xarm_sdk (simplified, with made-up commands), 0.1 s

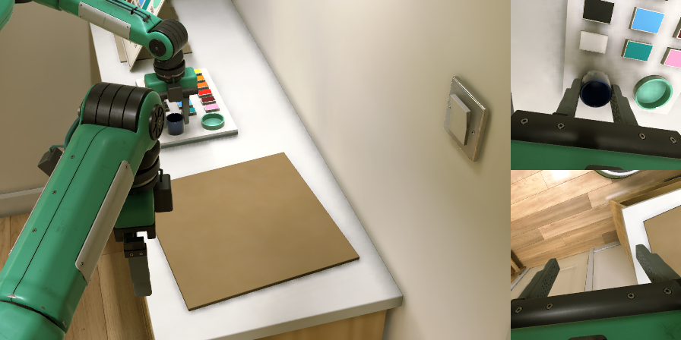R 438 -245 328, 0 0 -100, 0 100 0, 110. L 484 470 47, 0 1 -100, 98 18 0, 41. Camera 505 -909 974, 9 78 -62, 99 -13 -1
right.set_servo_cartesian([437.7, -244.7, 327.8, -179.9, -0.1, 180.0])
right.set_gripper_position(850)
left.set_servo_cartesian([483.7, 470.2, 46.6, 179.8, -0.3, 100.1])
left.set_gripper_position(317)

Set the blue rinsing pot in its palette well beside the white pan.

right.set_servo_cartesian([437.9, -244.3, 327.9, -179.9, -0.1, 180.0])
left.set_servo_cartesian([483.8, 470.1, 45.6, 179.9, -0.3, 100.1])
left.set_gripper_position(394)
